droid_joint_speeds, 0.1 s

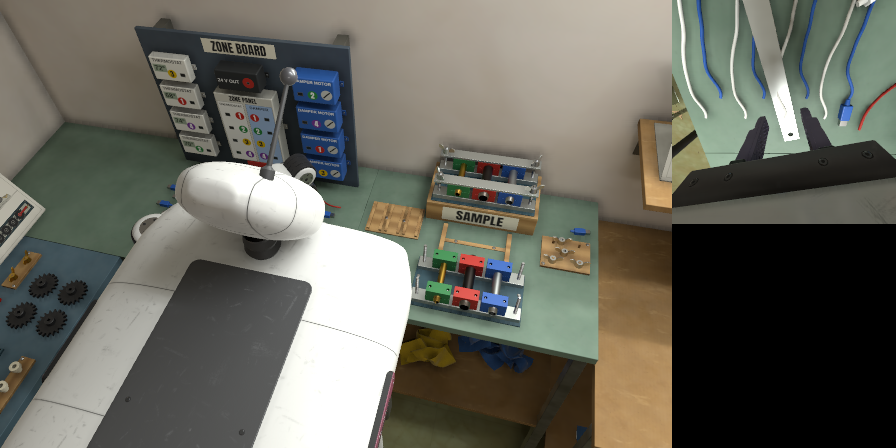R joints -84 96 91 127 86 86 34, 597 135 905, 0 0 -100, 97 23 0, 46. Torso joints 638. Base. Camera -246 -286 2034, 60 24 -76, 29 -95 -8

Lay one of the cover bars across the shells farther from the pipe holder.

[-0.16, 0.00, 0.00, -0.01, 0.00, 0.00, 0.17, 0.59, 0.000, 0.000, 0.000, 0.00]
